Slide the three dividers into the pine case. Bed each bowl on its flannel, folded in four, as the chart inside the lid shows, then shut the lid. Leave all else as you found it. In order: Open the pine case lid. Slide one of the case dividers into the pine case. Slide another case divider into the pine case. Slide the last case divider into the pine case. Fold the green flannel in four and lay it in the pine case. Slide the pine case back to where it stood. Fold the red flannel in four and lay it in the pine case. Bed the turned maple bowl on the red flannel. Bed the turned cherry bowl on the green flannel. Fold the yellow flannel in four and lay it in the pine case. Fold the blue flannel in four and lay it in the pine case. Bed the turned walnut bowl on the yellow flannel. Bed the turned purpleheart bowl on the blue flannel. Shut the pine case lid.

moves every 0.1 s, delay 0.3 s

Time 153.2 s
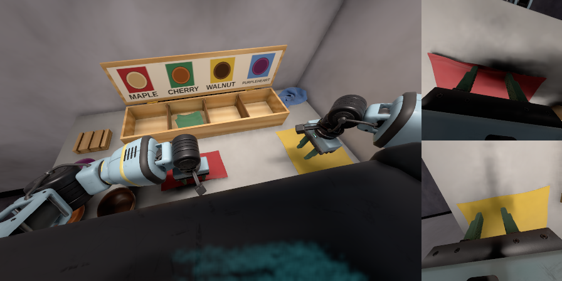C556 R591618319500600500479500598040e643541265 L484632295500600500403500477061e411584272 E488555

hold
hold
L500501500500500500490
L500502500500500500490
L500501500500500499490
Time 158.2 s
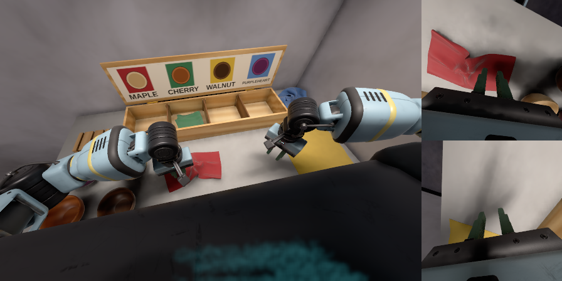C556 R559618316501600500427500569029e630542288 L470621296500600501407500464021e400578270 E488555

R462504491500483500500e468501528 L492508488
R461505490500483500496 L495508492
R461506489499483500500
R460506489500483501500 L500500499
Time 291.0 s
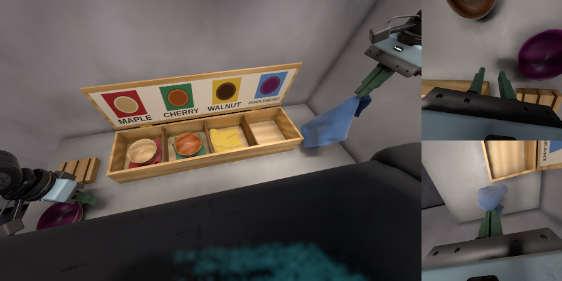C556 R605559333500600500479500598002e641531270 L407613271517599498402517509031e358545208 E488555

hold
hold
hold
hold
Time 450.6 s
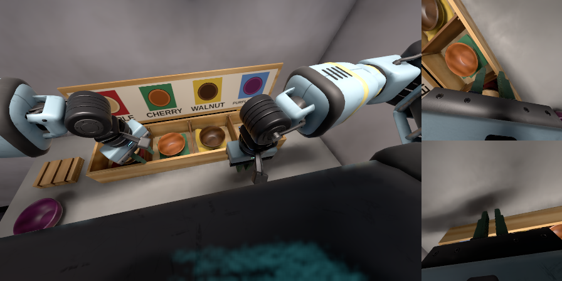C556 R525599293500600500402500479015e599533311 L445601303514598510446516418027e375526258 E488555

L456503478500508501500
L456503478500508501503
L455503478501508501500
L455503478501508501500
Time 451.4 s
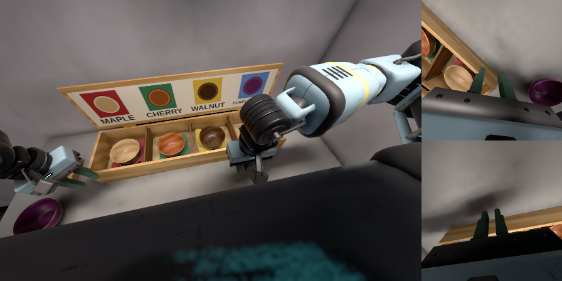C556 R525599293500600500402500479015e599533311 L406603282515598510427517434030e358535213 E488555

L455504478501508501500
L455504479501508501500e509512470
L456506480500506501500e508513474
L456509480500504501500
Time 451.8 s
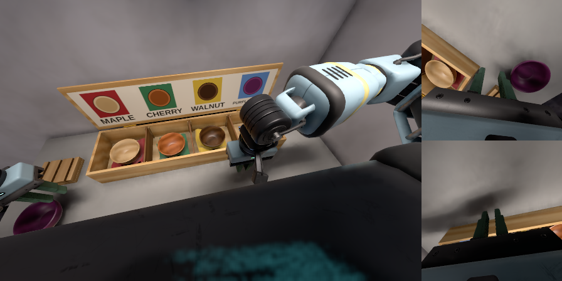C556 R525599293500600500402500479015e599533311 L386604272515598509419517444030e360541193 E488555

L456513480
L458514482
L466511486
L476508490
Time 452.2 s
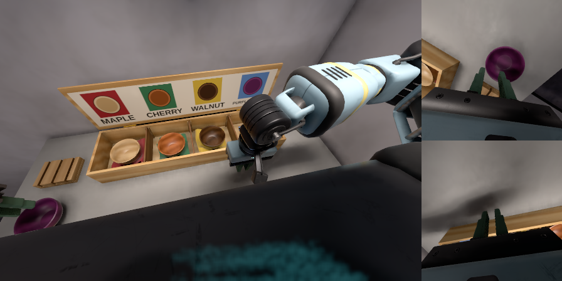C556 R525599293500600500402500479015e599533311 L366607262515599508414517452030e363546182 E488555

L487505495
hold
L500500500
hold
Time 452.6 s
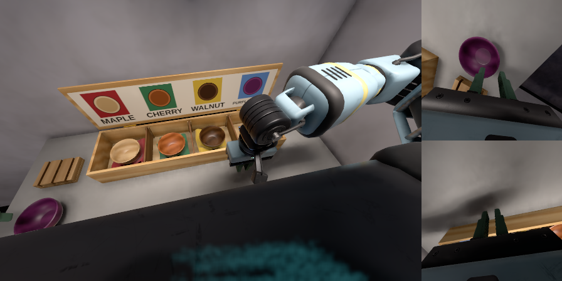C556 R525599293500600500402500479015e599533311 L352612255515599508414517452030e364547178 E488555

L500500499
L499504496
L499509493e503505495
L500514495
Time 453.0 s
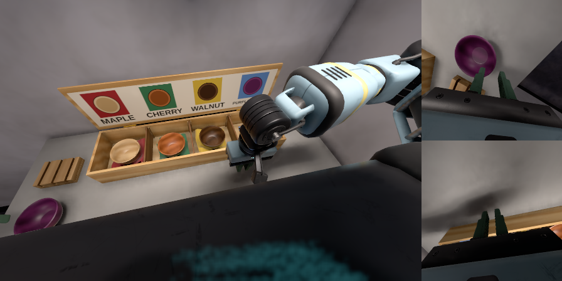C556 R525599293500600500402500479015e599533311 L350613255514599508414517452030e364547178 E488555

L502517500500500500497
L503519501
L503518502500500500497
L502515501
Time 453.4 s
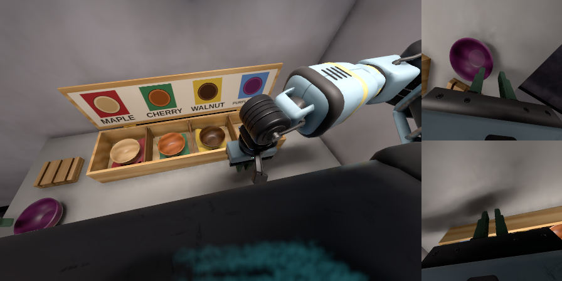C556 R525599293500600500402500479015e599533312 L350617253515599508414517452029e365548177 E488555

L502512501
L501507501
L500503501
hold
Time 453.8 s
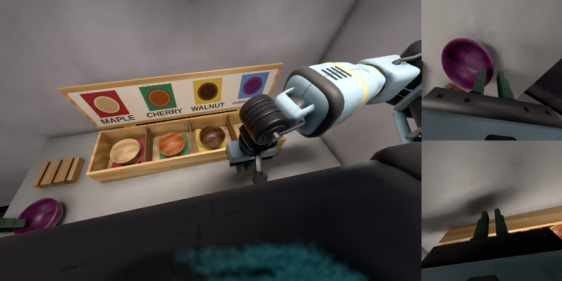C556 R525599293500600500402500479015e599533311 L351625253515599508414517452024e364547179 E488555

hold
L500500500500500500488
hold
hold
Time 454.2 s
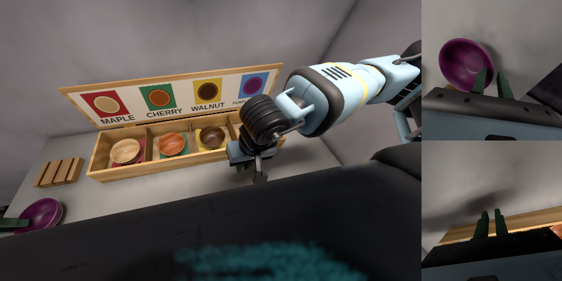C556 R525599293500600500402500479015e599533311 L352626254514599508414517452024e364547180 E488555

hold
L500500500500500500488
hold
hold
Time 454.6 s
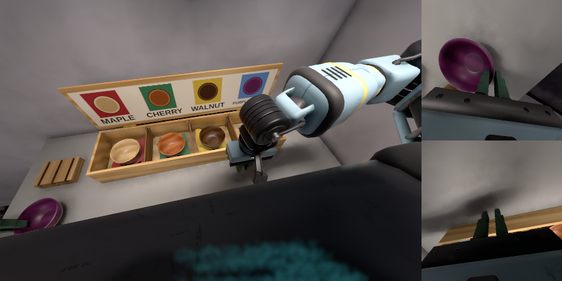C556 R525599293500600500402500479015e599533311 L352626254515599508414517452012e364547180 E488555

hold
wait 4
L500489500
L501478500e504505491
L506467501
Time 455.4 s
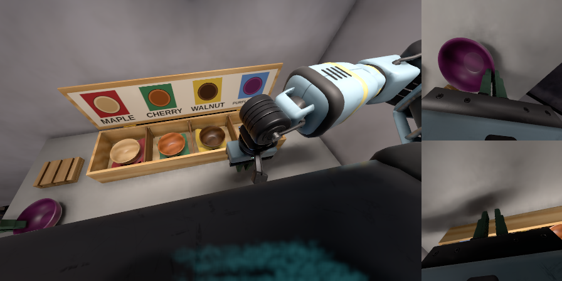C556 R525599293500600500402500479015e599533311 L352626254514599508414516452006e364547180 E488555

L512459504
L519458506
L525462508
L529469512
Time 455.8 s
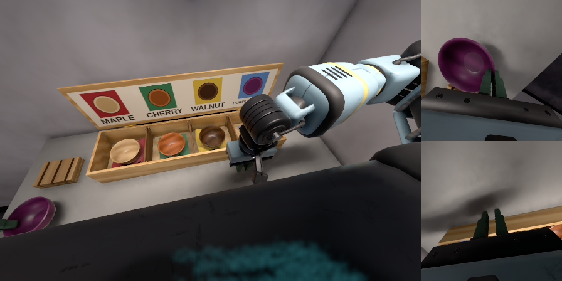C556 R525599293500600500402500479015e599533311 L353617254514599508414516452006e365548177 E488555

L532477516e495498513
L535487522
L538494526
L539498528
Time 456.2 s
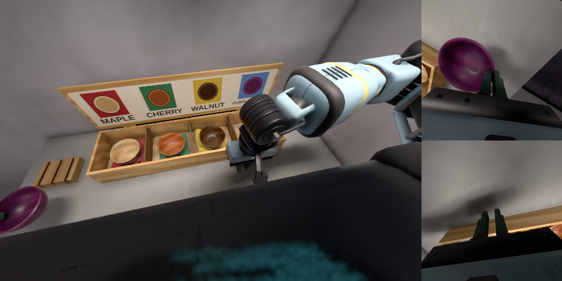C556 R525599293500600500402500479015e599533311 L363601258514599508414516452006e365546177 E488555

L539500528
L539500528
L539499528
L540499528
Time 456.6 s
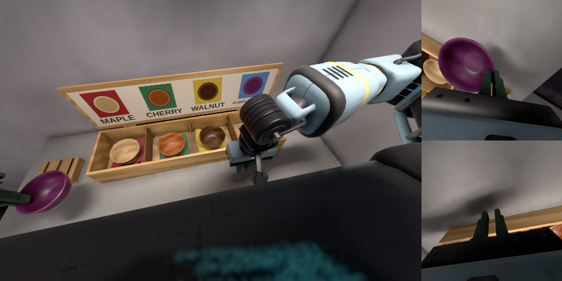C556 R525599293500600500402500479015e599533311 L379597269514599508414516452005e361542189 E488555

L539500528e500483546
L539499528e504482548
L538498528e508484549
L540500527e510488548
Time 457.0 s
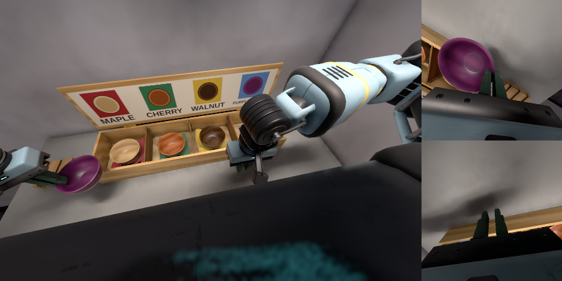C556 R525599293500600500402500479015e599533311 L396597281514599508414516452005e358537207 E488555

L540500526500498499500e513489546
L541500524499496499500e516490545
L542499523499495499500e520491545
L543501522499495499500e523493544
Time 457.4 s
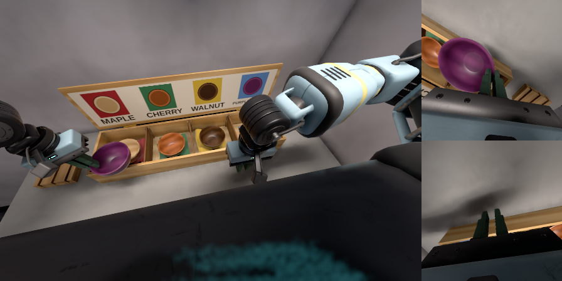C556 R525599293500600500402500479015e599533311 L413597294514599508414516452005e361530229 E488555

L543500522499494499500
L543499522499494499500
L543500521499494499500
L543500522499494499500e533496536
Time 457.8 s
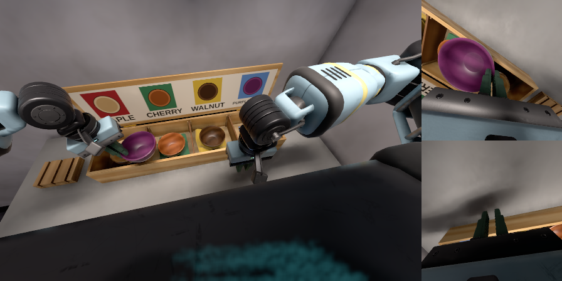C556 R525599293500600500402500479015e599533311 L432597305515599507418516446005e370526250 E488555

L541501521499495499500
L534500517499496499500
L524500512500497500500
L512499507500498500500
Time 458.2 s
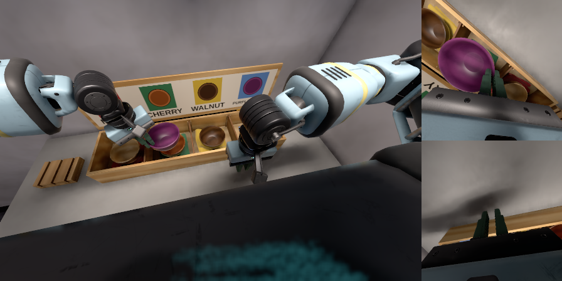C556 R525599293500600500402500479015e599533311 L451597315515599506423516438005e383525267 E488555

hold
hold
hold
B500500499
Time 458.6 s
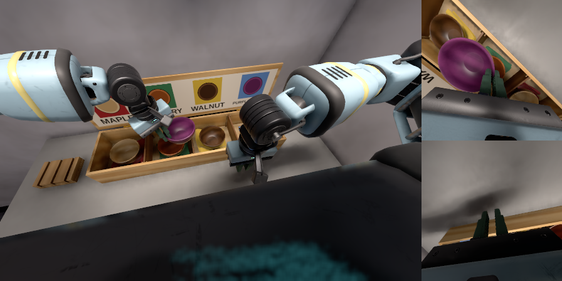C556 R525599293500600500402500479015e599533311 L462597321515599506426515434005e392525275 E488555

B500501489
B501501472
B502502455
L501500500 B503502447
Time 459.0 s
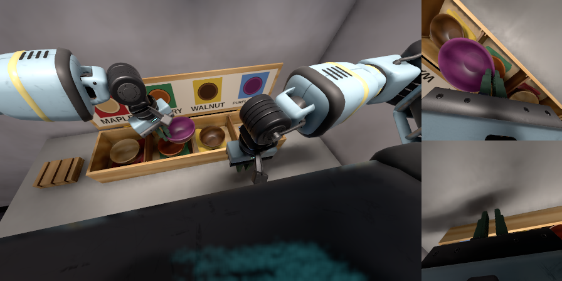C556 R525599293500600500402500479015e599533311 L461597321515599506427515434005e392525275 E488555

B503502446
B503502455
B502502470
L499500500501500499500
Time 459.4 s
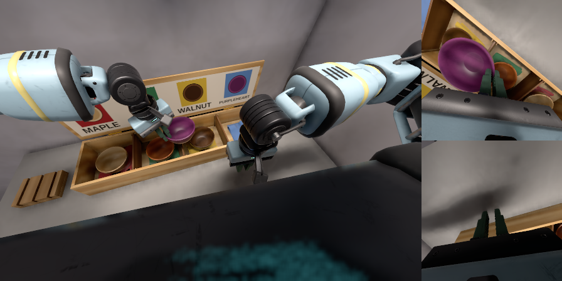C556 R525599293500600500402500479015e599533311 L462597321515599506426515434005e392525275 E489555

hold
hold
hold
hold
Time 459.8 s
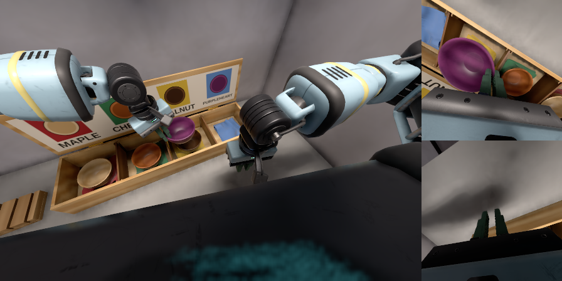C556 R525599293500600500402500479015e599533311 L461597321516599506426516434005e392525275 E488555

L510500505
L521501511
L533501517
L541501522
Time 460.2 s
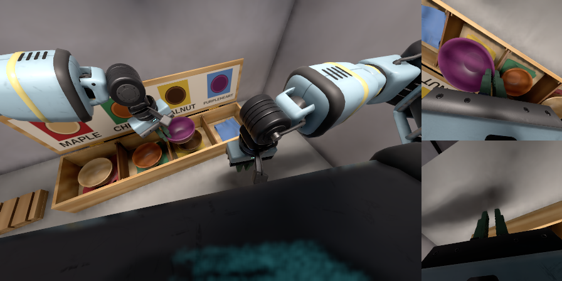C556 R525599293500600500402500479015e599533311 L461597321516599506427516434005e392525275 E488555

L545501524e545503522
L544502523e546502519
L544502523
L545504523
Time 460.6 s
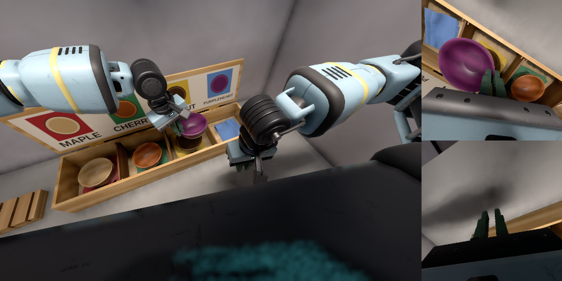C556 R525599293500600500402500479015e599533311 L475597328516599506427516434005e404527283 E488555

L545506523
L543510522
L534510517
L524507512
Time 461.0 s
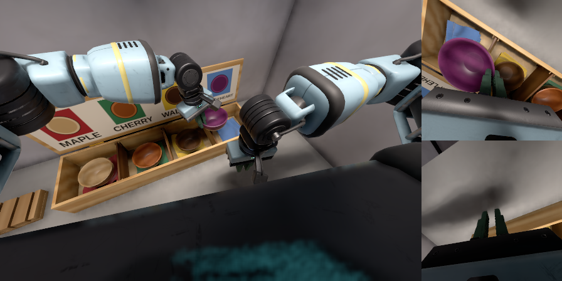C556 R525599293500600500402500479015e599533311 L494598339516599506426515434005e425530291 E488555

L512503507
hold
hold
hold
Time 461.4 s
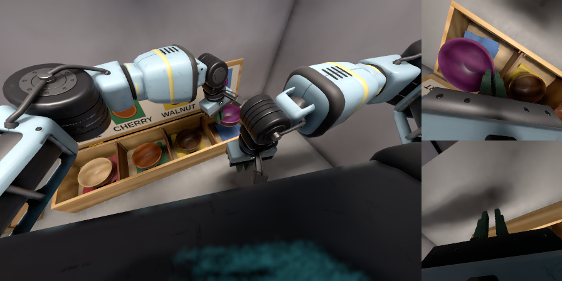C556 R525599293500600500402500479015e599533311 L509602346516599506427516434005e444536292 E488555

hold
hold
L502505502
L504510504e510504499
L504517504e511508499
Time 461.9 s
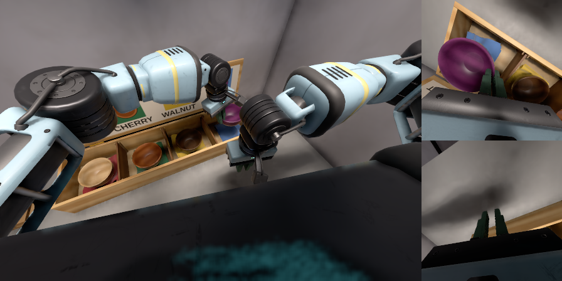C556 R525599293500600500402500479015e599533311 L510603347516599506427516434005e445537292 E488555

L504520503e509512499
L502524502e507516499
L501523502e506514499
L500522501
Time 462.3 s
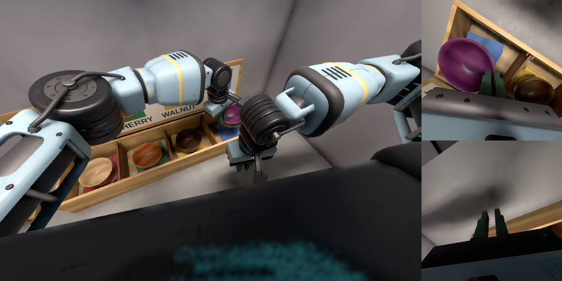C556 R525599293500600500402500479015e599533311 L511607349516599506427516434005e448539292 E488555

L500519500
L500515500
L500511499
L500507500
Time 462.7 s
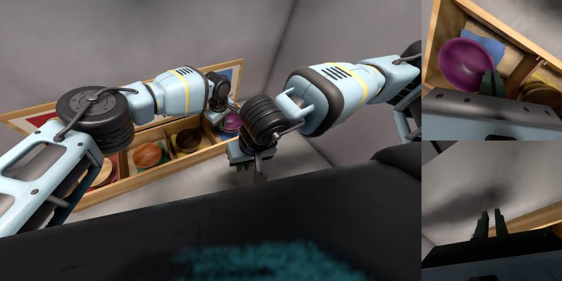C556 R525599293500600500402500479015e599533311 L511617349516599506427516434005e451546292 E488555

L501506500
hold
hold
hold
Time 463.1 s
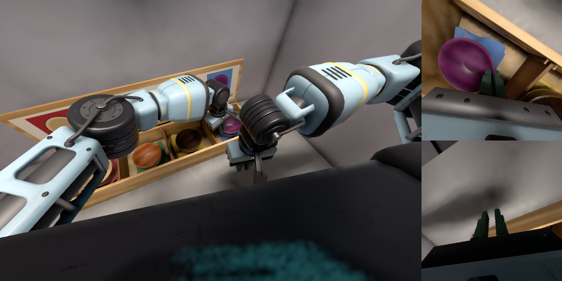C556 R525599293500600500402500479015e599533311 L511623349516599506427516434005e452549291 E488555

hold
hold
hold
L500501500499500500510
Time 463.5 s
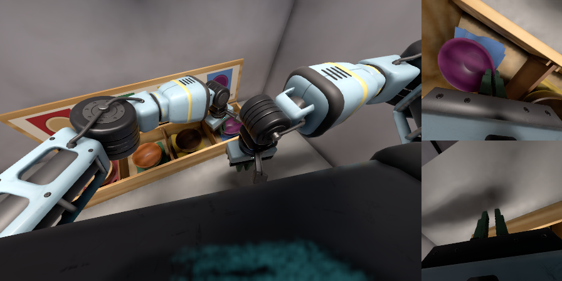C556 R525599293500600500402500479015e599533311 L512623349516599506427516434005e453549291 E488555

L500501500499500500505
hold
hold
L499499500500500500511
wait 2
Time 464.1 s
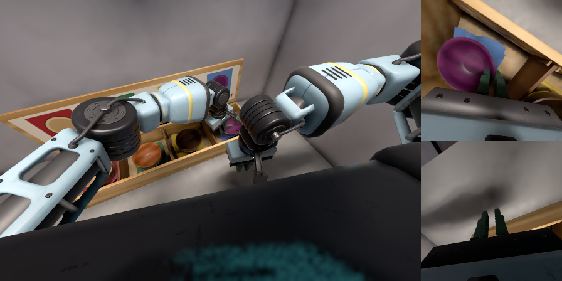C556 R525599293500600500402500479015e599533311 L512624349516599506427516434010e453550291 E488555

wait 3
L500499500
L499494500
L498487499
L497479499
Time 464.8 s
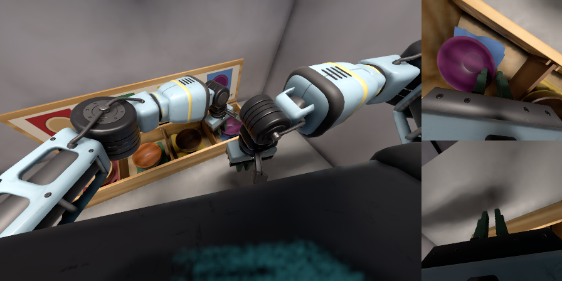C556 R525599293500600500402500479015e599533311 L511624349516599506427516434021e453550291 E488555

L495472498
L492467497e484475503
L490466496
L486469495
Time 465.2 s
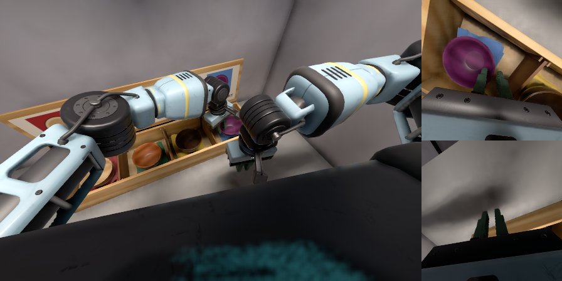C556 R525599293500600500402500479015e599533311 L511618349516599506427516434021e450546292 E488555

L486476494500500500500
L491487497
hold
hold
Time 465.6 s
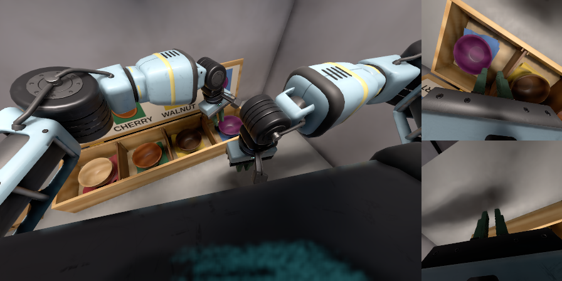C556 R525599293500600500402500479015e599533311 L506604347516599506427516434021e442536293 E488555

hold
L495492496
L488482492
L480472489
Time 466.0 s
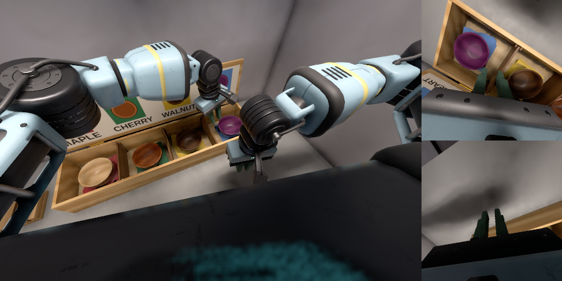C556 R525599293500600500402500479015e599533311 L504600346516599506427516434021e439534292 E488555

L476467486e471474494
L476467486500502501500
L479472488500505502500
L483479492500510503500
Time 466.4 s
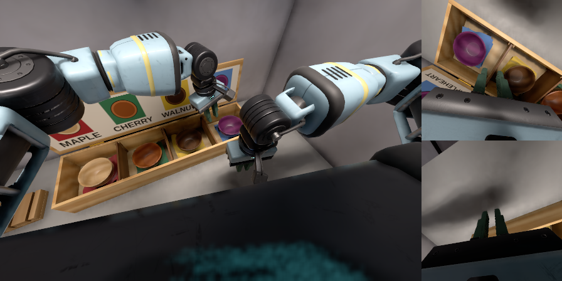C556 R525599293500600500402500479015e599533311 L499593343516598506427516434021e432529291 E488555

L487485496500514503500
L488489498500516503500
L489490499500517504500
L489490499501516504500
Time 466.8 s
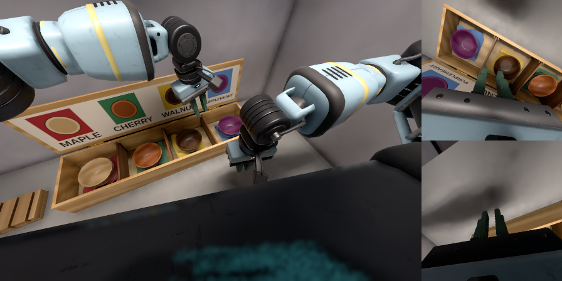C556 R525599293500600500402500479015e599533311 L490580338514599506421515440021e422520288 E488555

L490490499501516504500
L489490499501516504500
L489490499501516504500e498491497
L489490499500516504500
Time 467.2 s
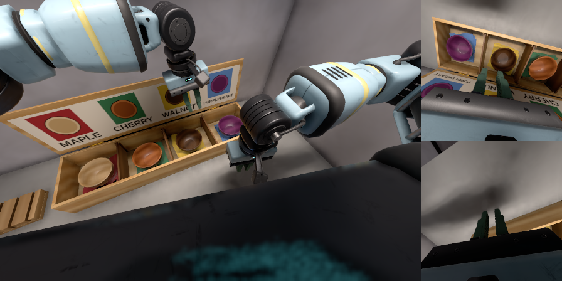C556 R525599293500600500402500479015e599533311 L485576337510599504408511462021e420519287 E488555

L489490499500516504500
L489490499501516504500
L489489499501517504500
L489490499501517503500
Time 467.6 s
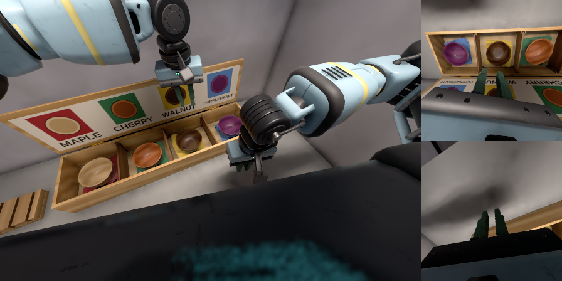C556 R525599293500600500402500479015e599533311 L480571336504600503401505486021e419516286 E488555

L489491499501516503500
L489490500501516504500
L490490500500516504500
L490490499500516504500
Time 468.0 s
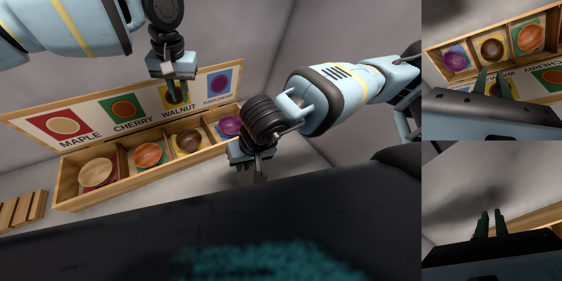C556 R525599293500600500402500479015e599533311 L476567336500600504401499512021e417514285 E488555

L489490499501516504500e495491495
L489490499501516504500
L489490499501516504500
L489489501501516504500
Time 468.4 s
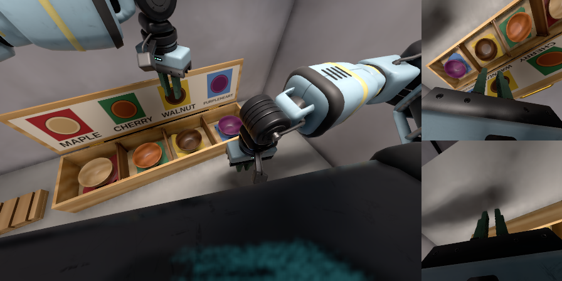C556 R525599293500600500402500479015e599533311 L471562335495600505407493536021e415512284 E488555

L488490503501517504500
L484492508501516503500
L480494514501516502500
L476496522502516502500
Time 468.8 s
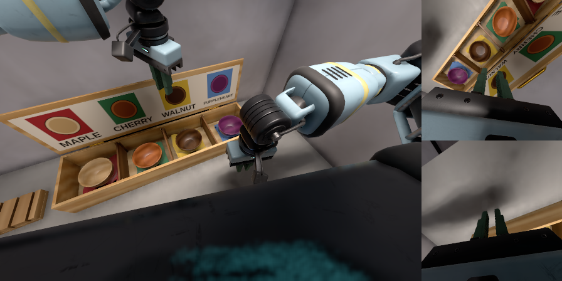C556 R525599293500600500402500479015e599533311 L466557335491599509419487557021e412509282 E488555

L474497526503517502500
L473497528503517502500e494502498
L473497528503516502500e496501499
L479497523502513501500
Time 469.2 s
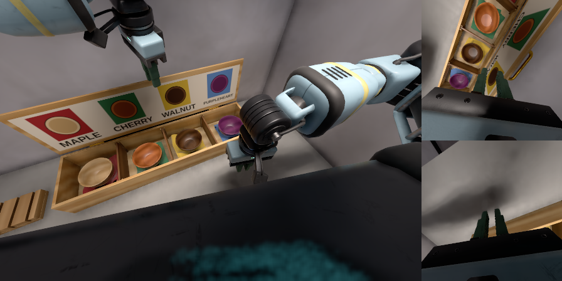C556 R525599293500600500402500479015e599533311 L457555341489599513436483575021e409510281 E488555

L484499516501509501500
L492497509502505501500
hold
hold
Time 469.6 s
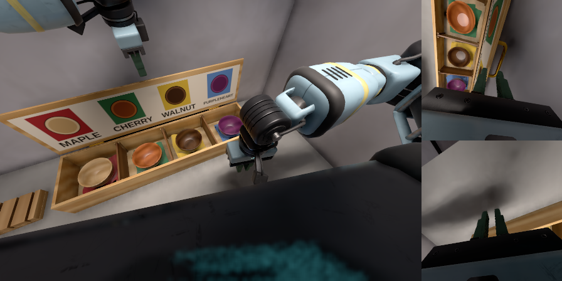C556 R525599293500600500402500479015e599533311 L446554352491598519456479587021e407511280 E488555

hold
L499504501502500501497
L497508503503500501500
L495513505504500502500
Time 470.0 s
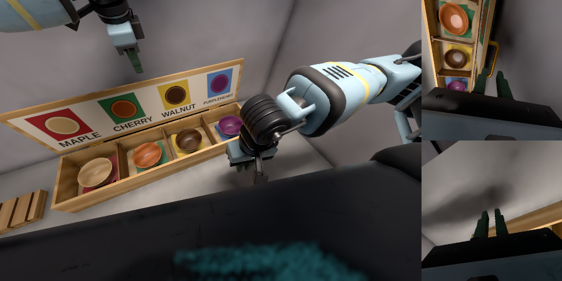C556 R525599293500600500402500479015e599533311 L444553354491597521460477589021e407511280 E488555

L493516507505500502500
L495518506504500501500
L497517505
L498512504
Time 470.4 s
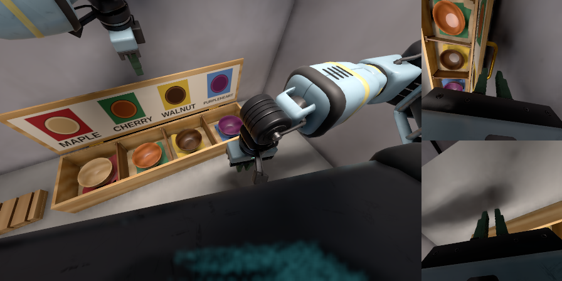C556 R525599293500600500402500479015e599533311 L443556355489596525461473588018e405513280 E488555

L499508503
L500504501
L500501500
hold
